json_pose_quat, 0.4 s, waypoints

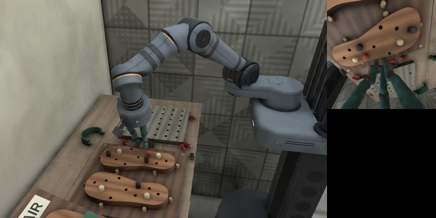R 542 217 47, -3 -27 -96, 93 34 -13, 19. Camera 339 926 648, 15 -83 -54, -98 -17 0
{"arm": {"position": [0.542, 0.217, 0.047], "rotation": [0.064, 0.559, 0.817, -0.123], "gripper": 0.019}}

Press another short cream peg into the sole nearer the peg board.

{"arm": {"position": [0.530, 0.225, 0.071], "rotation": [0.058, 0.538, 0.835, -0.104], "gripper": 0.017}}
